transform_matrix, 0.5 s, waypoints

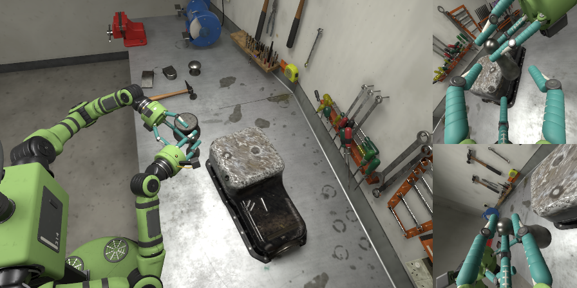R 564 168 285, 70 69 -17, 54 -68 -50, 30. L 526 214 244, 62 -74 -26, -78 -63 -5, 88. Camera 486 -376 1042, 16 55 -82, 97 -22 4
right matrix: 0.456 0.545 0.704 0.564 -0.256 -0.677 0.690 0.168 0.852 -0.495 -0.169 0.285; gripper: 0.030
left matrix: 0.126 -0.778 0.615 0.526 -0.229 -0.627 -0.745 0.214 0.965 -0.047 -0.257 0.244; gripper: 0.088

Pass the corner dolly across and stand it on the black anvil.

right matrix: 0.449 0.556 0.699 0.556 -0.260 -0.667 0.698 0.168 0.855 -0.495 -0.155 0.290; gripper: 0.021
left matrix: 0.129 -0.775 0.619 0.529 -0.233 -0.630 -0.740 0.210 0.964 -0.049 -0.262 0.244
